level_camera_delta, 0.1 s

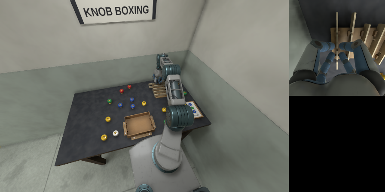R 142 689 769, 0 100 0, -58 0 -81, 25, tips 0 -22 157, 22 0 158, 0 22 158, -21 0 157. Base. Camera 741, 0 77 64, 100 0 0

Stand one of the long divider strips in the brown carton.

R500512500500500500490t500505500i495500500m500495500r504500500 B500500500
